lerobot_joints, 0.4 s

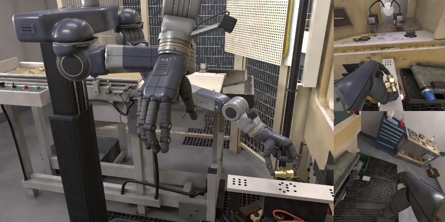R joints -9 92 58 81 -99 -94 36, 448 -494 1236, 16 8 -98, -33 -94 -13, 96, tips 15 -12 123, 21 106 124, 4 106 125, -13 107 122, -28 104 102. L joints -43 61 44 30 139 31 -131, 697 -174 965, 20 -53 -82, -97 -24 -8, 32, tips 17 -13 124, 17 -76 125, 6 -46 62, -10 -43 56, -22 -42 51. Torso joints 674. Camera 556 -975 1480, -24 89 -39, 97 25 -3
{"right_j1.pos": -8.6, "right_j2.pos": 92.4, "right_j3.pos": 58.2, "right_j4.pos": 81.2, "right_j5.pos": -99.4, "right_j6.pos": -93.8, "right_j7.pos": 35.8, "right_grip.pos": 100, "right_thumb_x.pos": 14.9, "right_thumb_y.pos": -12.0, "right_thumb_z.pos": 123.1, "right_index_x.pos": 21.1, "right_index_y.pos": 105.6, "right_index_z.pos": 124.2, "right_middle_x.pos": 3.9, "right_middle_y.pos": 106.3, "right_middle_z.pos": 125.3, "right_ring_x.pos": -12.6, "right_ring_y.pos": 106.7, "right_ring_z.pos": 121.6, "right_little_x.pos": -28.2, "right_little_y.pos": 104.4, "right_little_z.pos": 102.2, "left_j1.pos": -42.8, "left_j2.pos": 61.0, "left_j3.pos": 43.7, "left_j4.pos": 29.6, "left_j5.pos": 139.2, "left_j6.pos": 31.0, "left_j7.pos": -130.8, "left_grip.pos": 34, "left_thumb_x.pos": 17.2, "left_thumb_y.pos": -13.1, "left_thumb_z.pos": 124.4, "left_index_x.pos": 16.6, "left_index_y.pos": -75.7, "left_index_z.pos": 125.5, "left_middle_x.pos": 6.0, "left_middle_y.pos": -45.5, "left_middle_z.pos": 62.4, "left_ring_x.pos": -10.0, "left_ring_y.pos": -42.8, "left_ring_z.pos": 55.5, "left_little_x.pos": -22.0, "left_little_y.pos": -41.9, "left_little_z.pos": 50.7, "t1.pos": 673.6}

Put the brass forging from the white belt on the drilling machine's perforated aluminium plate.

{"right_j1.pos": -8.8, "right_j2.pos": 92.4, "right_j3.pos": 58.0, "right_j4.pos": 81.7, "right_j5.pos": -99.5, "right_j6.pos": -93.9, "right_j7.pos": 35.5, "right_grip.pos": 100, "right_thumb_x.pos": 14.9, "right_thumb_y.pos": -12.0, "right_thumb_z.pos": 123.1, "right_index_x.pos": 21.1, "right_index_y.pos": 105.6, "right_index_z.pos": 124.2, "right_middle_x.pos": 3.9, "right_middle_y.pos": 106.3, "right_middle_z.pos": 125.3, "right_ring_x.pos": -12.6, "right_ring_y.pos": 106.7, "right_ring_z.pos": 121.6, "right_little_x.pos": -28.2, "right_little_y.pos": 104.3, "right_little_z.pos": 102.2, "left_j1.pos": -43.1, "left_j2.pos": 60.5, "left_j3.pos": 43.9, "left_j4.pos": 30.9, "left_j5.pos": 140.2, "left_j6.pos": 31.5, "left_j7.pos": -132.0, "left_grip.pos": 18, "left_thumb_x.pos": 18.8, "left_thumb_y.pos": -43.2, "left_thumb_z.pos": 118.4, "left_index_x.pos": 19.0, "left_index_y.pos": -46.3, "left_index_z.pos": 117.2, "left_middle_x.pos": 6.0, "left_middle_y.pos": -45.5, "left_middle_z.pos": 62.3, "left_ring_x.pos": -10.1, "left_ring_y.pos": -43.0, "left_ring_z.pos": 55.2, "left_little_x.pos": -21.6, "left_little_y.pos": -41.9, "left_little_z.pos": 50.7, "t1.pos": 673.7}
